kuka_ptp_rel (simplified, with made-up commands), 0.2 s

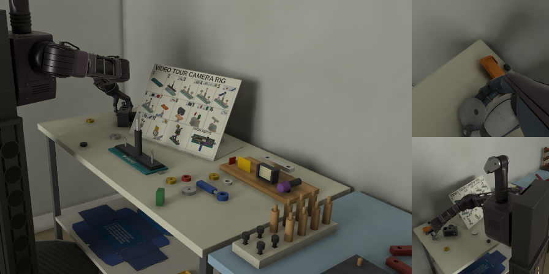R joints 76 -5 -104 61 -136 73 -84, 576 103 15, 0 0 -100, 97 -26 0, 37, tips 13 15 105, 20 65 105, 5 64 105, -9 33 50, -18 33 45. Torso joints 584. Base. Camera -807 -1389 636, 76 56 -34, 60 -80 3

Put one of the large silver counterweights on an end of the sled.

PTP_REL {A1 2.35, A2 1.45, A3 1.01, A4 3.68, A5 1.48, A6 2.07, A7 -0.36}
GRIP(22.9)
